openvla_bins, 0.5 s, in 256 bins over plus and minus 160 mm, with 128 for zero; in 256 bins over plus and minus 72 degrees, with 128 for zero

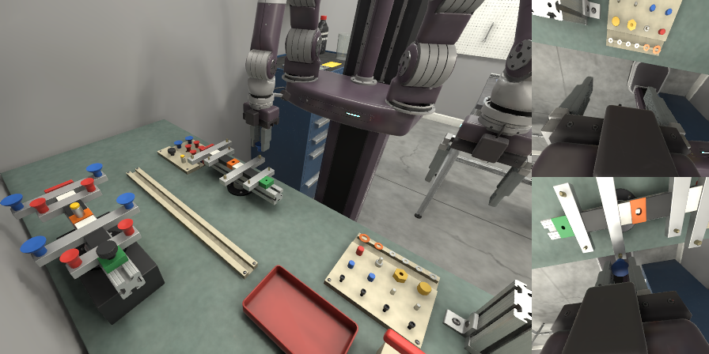R -17 -100 732, -3 79 61, -76 -42 50, 29. L 373 16 459, -2 80 61, -75 -41 51, 94. Base. Camera 501, 3 -79 -61

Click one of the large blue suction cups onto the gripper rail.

127 141 137 129 128 128 0 128 128 128 128 128 128 255 128 128 128
